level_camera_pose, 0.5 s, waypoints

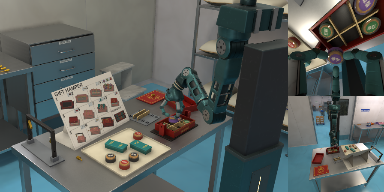R 189 833 1656, 1 98 -22, 96 -7 -26, 43, tips 0 -31 137, 25 15 136, -26 15 136. Base. Camera 936, 2 40 92, 100 -4 0
R547708664501598478596493474043t500500500i500500500m500500500 B500500500

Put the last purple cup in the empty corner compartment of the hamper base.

R547714664501598478596493474027t500504498i497496498m503496498
